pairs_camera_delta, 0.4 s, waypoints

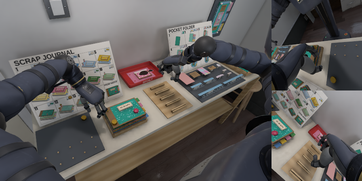R 149 -61 692, -5 72 69, -71 -51 48, 24, tips 17 20 106, 17 74 108, 7 44 74, -10 40 66, -22 39 60. L -175 91 614, -5 73 68, -92 -30 25, 38, tips 15 -20 124, 24 -73 125, 7 -74 125, -10 -41 66, -21 -39 59. Base. Camera 598, 6 -72 -69

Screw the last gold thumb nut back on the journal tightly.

R: position x=+0 y=+0 z=+0 grip=+1 index index_x=+0 index_y=+0 index_z=+0 middle middle_x=+0 middle_y=+0 middle_z=+0 ring ring_x=+0 ring_y=+0 ring_z=+0 little little_x=+1 little_y=+0 little_z=+0 | L: position x=-44 y=-7 z=+19 rotation rx=+2.3 ry=-28.3 rz=-26.9 grip=-1 thumb thumb_x=+0 thumb_y=+0 thumb_z=+0 index index_x=+0 index_y=+1 index_z=+0 middle middle_x=+0 middle_y=+0 middle_z=+0 ring ring_x=+0 ring_y=+0 ring_z=+0 little little_x=+0 little_y=+0 little_z=-1 | base forward=+0 left=+0 turn_left=+0.0
